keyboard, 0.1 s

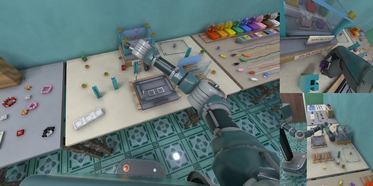R 53 530 541, -1 100 1, 55 0 84, 22, tips 15 21 125, 15 73 125, 6 43 74, -10 40 66, -22 39 60. Base. Head 3 57. Camera 545, 0 84 55, 100 0 0

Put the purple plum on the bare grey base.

> x3 thumb -1 3 0 index -1 -3 0
